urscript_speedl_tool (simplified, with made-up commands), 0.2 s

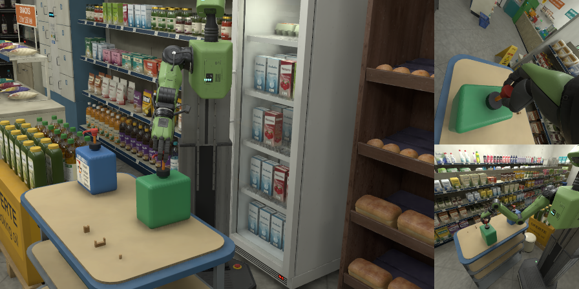R -178 553 1640, -12 99 -1, 3 -1 -100, 8, tips 13 37 122, 24 63 125, 5 56 120, -10 43 55. Base. Camera 801, 1 29 96, 100 -2 0

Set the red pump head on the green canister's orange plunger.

speedl(in_tool([0.000, 0.000, 0.000, 0.00, 0.00, 0.00]), a=5)
rq_move(255)
set_thumb([-0.002, -0.002, 0.005])
set_index([0.000, -0.026, -0.014])
set_middle([0.001, -0.002, 0.009])
set_ring([0.000, 0.000, 0.000])
set_base([0.000, 0.000, 0.00])
